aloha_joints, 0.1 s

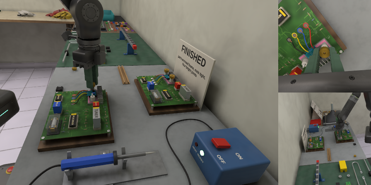R joints -37 35 107 0 39 51, 412 185 73, 0 0 -100, 24 97 0, 19. Torso joints 428. Base. Camera 613 -329 361, -7 86 -51, 99 12 7
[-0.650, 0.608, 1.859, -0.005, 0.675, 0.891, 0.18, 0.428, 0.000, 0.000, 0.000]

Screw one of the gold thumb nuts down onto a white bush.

[-0.653, 0.607, 1.860, -0.003, 0.677, 1.373, 0.00, 0.428, 0.000, 0.000, 0.001]
